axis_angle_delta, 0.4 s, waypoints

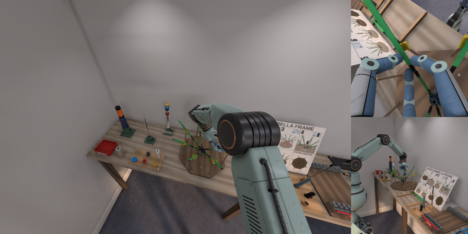R 488 65 158, -23 -66 -72, -25 75 -61, 19, tips 0 -21 147, 9 5 147, -18 10 146. Base. Camera 54 230 740, 72 18 -67, 24 -97 0

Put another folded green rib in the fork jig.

position: 0.1 0.1 -0.4; rotation: -0.83 0.56 0.04 0.6; gripper: 0.4; thumb: 0.0 0.0 0.0; index: -0.4 -0.2 -0.2; middle: 0.2 0.1 0.0
base: 0.0 0.0 0.0
